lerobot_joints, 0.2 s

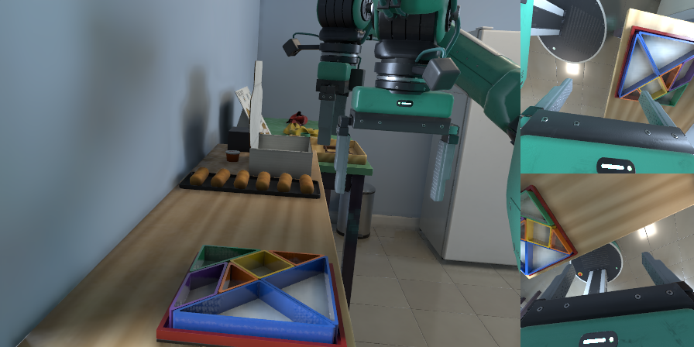R joints 127 51 -103 125 -63 90 -108, 426 -203 209, 1 0 -100, -1 -100 0, 110. L joints 138 17 -104 130 -52 66 22, 311 8 181, 1 0 -100, 97 25 1, 110. Torso joints 569. Base. Camera 295 572 325, 31 -92 -25, -94 -33 5
{"right_j1.pos": 127.3, "right_j2.pos": 50.7, "right_j3.pos": -103.3, "right_j4.pos": 125.1, "right_j5.pos": -62.7, "right_j6.pos": 89.9, "right_j7.pos": -107.9, "right_grip.pos": 100, "left_j1.pos": 137.5, "left_j2.pos": 17.3, "left_j3.pos": -104.4, "left_j4.pos": 129.5, "left_j5.pos": -51.7, "left_j6.pos": 65.5, "left_j7.pos": 22.2, "left_grip.pos": 100, "t1.pos": 569.3, "forward.pos": 0.0, "left.pos": 0.0, "turn_left.pos": 0.0}

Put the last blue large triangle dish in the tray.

{"done": true}
